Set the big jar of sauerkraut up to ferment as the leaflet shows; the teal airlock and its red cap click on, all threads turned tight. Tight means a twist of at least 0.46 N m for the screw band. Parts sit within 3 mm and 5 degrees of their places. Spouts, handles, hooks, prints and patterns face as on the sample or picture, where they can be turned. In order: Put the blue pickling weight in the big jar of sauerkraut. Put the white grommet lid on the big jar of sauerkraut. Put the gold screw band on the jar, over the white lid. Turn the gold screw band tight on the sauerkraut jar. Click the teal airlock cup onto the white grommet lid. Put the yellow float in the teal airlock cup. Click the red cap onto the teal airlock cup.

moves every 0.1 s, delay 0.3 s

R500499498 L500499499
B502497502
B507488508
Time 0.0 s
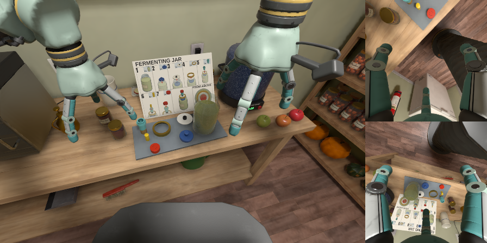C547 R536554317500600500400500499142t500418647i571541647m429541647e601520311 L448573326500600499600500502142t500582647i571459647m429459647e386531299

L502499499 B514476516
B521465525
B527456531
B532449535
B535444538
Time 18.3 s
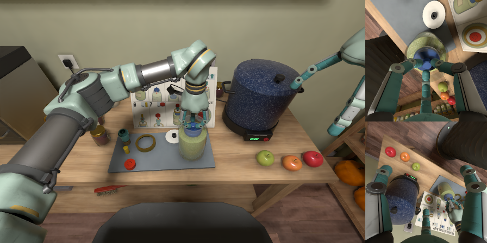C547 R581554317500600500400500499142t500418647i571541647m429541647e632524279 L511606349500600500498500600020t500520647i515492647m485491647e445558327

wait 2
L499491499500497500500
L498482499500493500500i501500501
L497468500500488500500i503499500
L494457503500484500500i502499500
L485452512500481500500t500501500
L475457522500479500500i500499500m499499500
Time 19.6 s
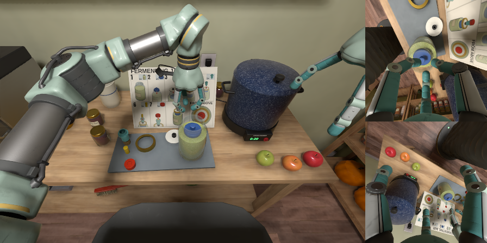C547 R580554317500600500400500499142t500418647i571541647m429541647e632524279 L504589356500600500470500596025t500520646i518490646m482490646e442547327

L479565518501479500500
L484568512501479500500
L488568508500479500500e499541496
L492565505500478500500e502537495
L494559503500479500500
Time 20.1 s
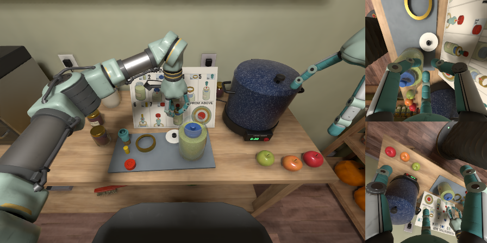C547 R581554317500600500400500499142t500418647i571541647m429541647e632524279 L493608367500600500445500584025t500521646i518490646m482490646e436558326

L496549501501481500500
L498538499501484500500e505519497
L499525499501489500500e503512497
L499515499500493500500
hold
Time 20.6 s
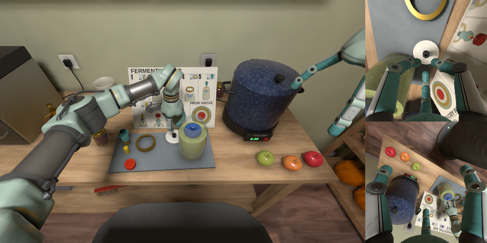C547 R581554317500600500400500499142t500418647i571541647m429541647e632524279 L491632369500600500425500566025t500521646i518490646m482490646e436573324

L499503499
hold
hold
hold
L499504498t500504500i504498500m497498500
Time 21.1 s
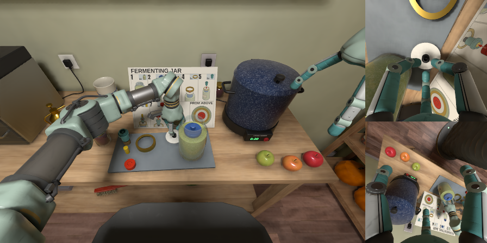C547 R581554317500600500400500499142t500418647i571541647m429541647e632524279 L491637369500600500420500560025t500521646i518490646m482490646e436576324

L500511498
L500519497i503498500
L500523498
L499522498
L499517498
hold
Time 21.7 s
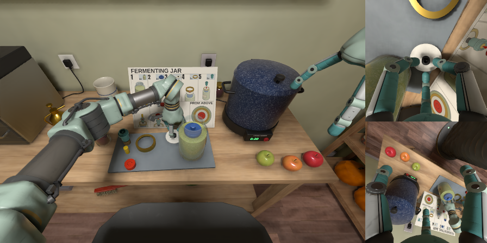C547 R581554317500600500400500499142t500418647i571541647m429541647e632524279 L491641369500600500420500560032t500524646i521488646m480488646e437578323

hold
L499500499
L499499499
hold
hold
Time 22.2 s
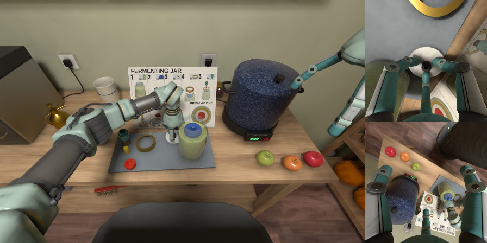C547 R581554317500600500400500499142t500418647i571541647m429541647e632524279 L491647369500600500420500560033t500524646i521488647m479488646e438581322

Lt500496500i496502500m503502500
hold
Lt500496500i496502500m503502500
Lt500496500i496503500m503502500
Lt500496500i496503500m503502500
Lt500496500i496503500m503502500
Lt500496500i495502500m504502500
Lt500499500i499500500m501500500
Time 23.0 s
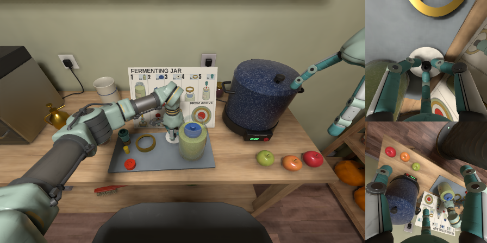C547 R581554317500600500400500499142t500418647i571541647m429541647e632524279 L491647369500600500420500560024t500520646i517490647m482490646e438582322

Lt500497498i495503497m505503497
Lt500494496i491506494m509505495
Lt500492496i489507493m511507494
Li490506494m510506495
Li490505495
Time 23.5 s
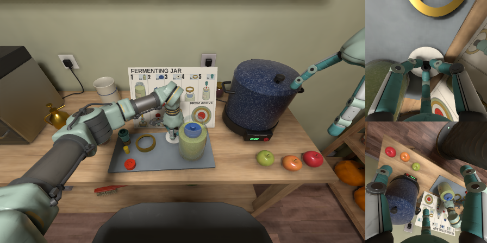C547 R581554317500600500400500499142t500418647i571541647m429541647e632524279 L491647369500600500420500560019t500517647i514492647m484491647e438581322

hold
hold
L499491499500497500500
L499482499500493500500
L499466499501488500500
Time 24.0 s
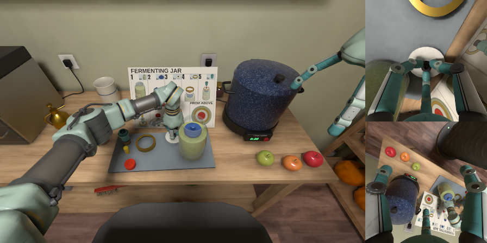C547 R581554317500600500400500499142t500418647i571541647m429541647e632524279 L491647369500600500420500560017t500516646i513493646m485492646e438582322

L499453498501484500500
L499440498500481500500
L500432498500480499500
L500427497500479499500
L501425496500479500500
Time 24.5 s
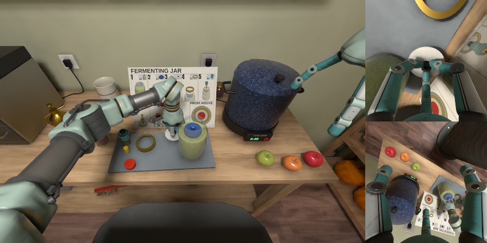C547 R581554317500600500400500499142t500418647i571541647m429541647e632524279 L491640369500600500415499552017t500516646i513492646m485492646e437578323

L502424495500479500500
L504424493500479500500i491506495m510505495
L507424490500480500500
L511426487499480500500
L517430481500479500500
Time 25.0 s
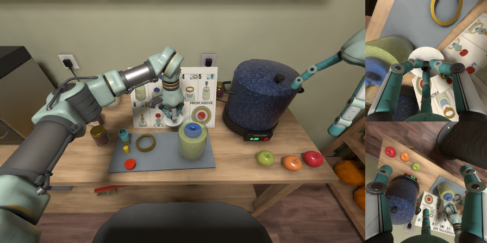C547 R581554317500600500400500499142t500418647i571541647m429541647e632524279 L491613369500600501404500527017t500516646i513492646m485492646e435562326

L525439474500479500500
L533463466500479500500e522475499
L539490460500479499500e523493501
L536516462500479499500e521514503
L530531468500480499500e519529504
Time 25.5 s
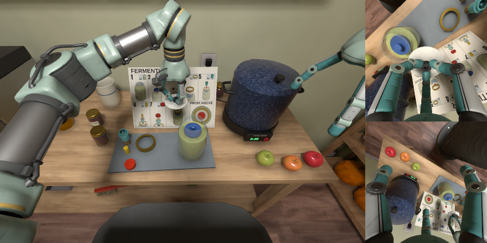C547 R581554317500600500400500499142t500418647i571541647m429541647e632524279 L496587364500600500400500500017t500516646i513493646m485492646e439545326

L520534477499482499500
L512531485499484500500
L506523491500489500500
L502515495500493500500
L500508497
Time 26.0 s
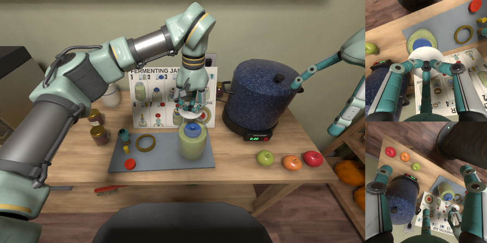C547 R580554317500600500400500499142t500418647i571541647m429541647e632524279 L509590352500600500403500474017t500516646i513493646m485492646e445548327

hold
hold
L499499499
hold
hold
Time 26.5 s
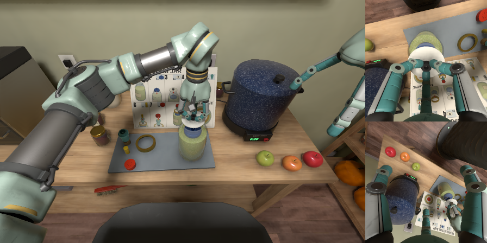C547 R581554317500600500400500499142t500418647i571541647m429541647e632524279 L511597350500600500407500464017t500516646i513493646m485492646e447554327

L499501499
L499504499
L499508498
L499510498
L499510498
L499508499
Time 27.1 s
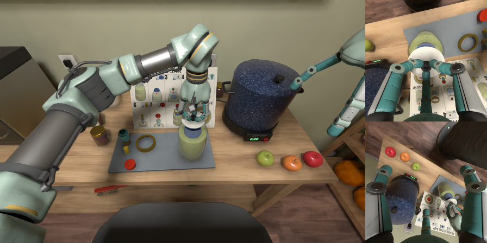C547 R581554317500600500400500499142t500418647i571541647m429541647e632524279 L511597350500600500407500464017t500516646i513493646m485492646e447555327

hold
hold
hold
hold
Lt500494498i493505497m508503497
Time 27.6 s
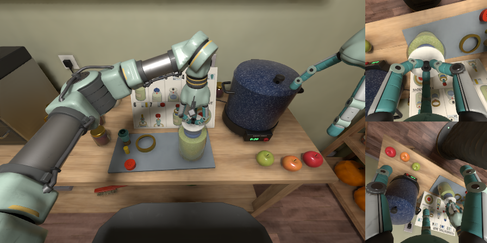C547 R581554317500600500400500499142t500418647i571541647m429541647e632524279 L511601350500600500407500464017t500516646i513493646m485492646e446557327

Lt500498499i498502499m503501499
Lt500501500i501500500m499500500
Lt500502500i501499500m498499500
Lt500503500i502498500m497499500
Lt500503500i503498500m497498500
Lm498499500
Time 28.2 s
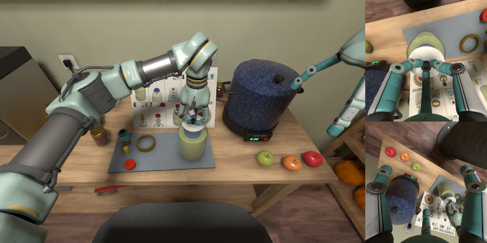C547 R581554317500600500400500499142t500418647i571541647m429541647e632524279 L511601350500600500407500464018t500517646i515493647m485491646e446558327

Lt500502500i503498500
Lt500502500m499499500
Li502498500
L499497498
L499491498500503500500
L496484499500507500500
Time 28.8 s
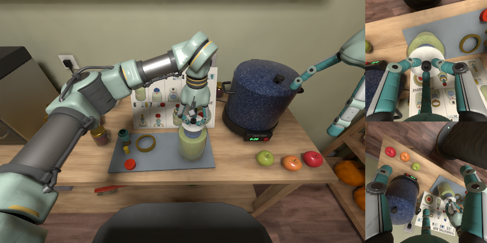C547 R581554317500600500400500499142t500418647i571541647m429541647e632524279 L511601350500600500407500464028t500522646i519490647m481489646e447558327

L484478501500513500500
L469478504500518500500
L452486507500521500500
L440498509500523500500
L433511511500523500500
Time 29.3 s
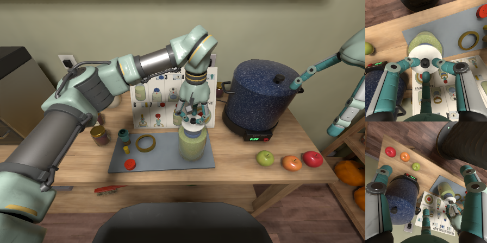C547 R580554317500600500400500499142t500418647i571541647m429541647e632524279 L510597350500600500404500472029t500523646i520488647m481489646e446555327

L432521511500523500500
L433530510500523500500
L436536509500523500500
L440541508500524500500
L444546508500524500500
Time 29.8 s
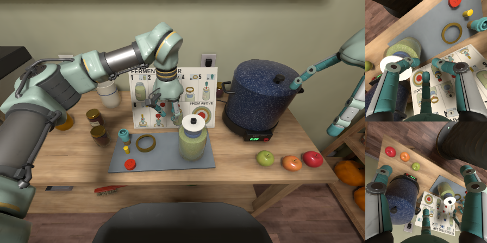C547 R581554317500600500400500498142t500418647i571541647m429541647e632524279 L488599354500600500400500501029t500523646i520488647m481489646e427552325

L449552507500524500500
L455557506500523500500
L465557505500523500500
L475555503500522501500e490533490
L485547501501520501500e496529493
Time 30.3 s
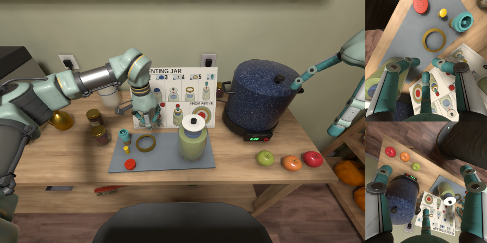C547 R581554317500600500400500499142t500418647i571541647m429541647e633524279 L466615358500600500405500531029t500523646i520488647m481489646e409560318

L492538500501517500500e500523496
L496525499501513500500
L498515499500508500500
L499508499
hold
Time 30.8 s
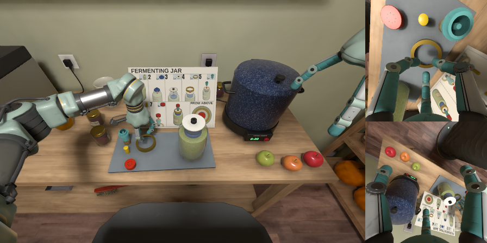C547 R581554317500600500400500499142t500418647i571541647m429541647e633524279 L459634359500600500417500555029t500523646i520488647m481489646e404570314

hold
hold
hold
L500501498t500505500i504498500m496498500
L500503498t500513500i511494500m488493500
L499505498t500521500i518490500m482489500
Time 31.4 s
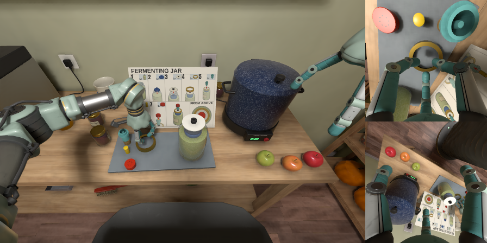C547 R581554317500600500400500499142t500418647i571541647m429541647e632524279 L458638359500600500420500560029t500523646i520488647m481489646e404572314

L499507499t500525500i523487500m477487500
L499510499t500526500i524486500m477487500
L500514498
L500519498
L500522499t500503500m496498500
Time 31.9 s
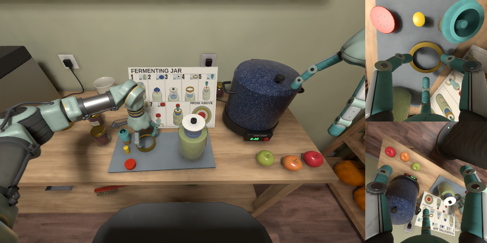C547 R581554317500600500400500499142t500418647i571541647m429541647e632524279 L458639359500600500420500559075t500547647i539478647m461477647e404573314

L500520499m498499500
L499516499
L499509499
hold
hold
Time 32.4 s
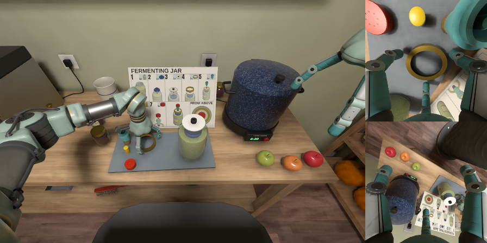C547 R581554317500600500400500499142t500418647i571541647m429541647e632524279 L459647359500600500420500559104t500560647i552470647m449470647e406577313

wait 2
Lt500494500i496502500m504502500
hold
Li496502500m504503500
Li496502500m504503500
Li496502500m504503500
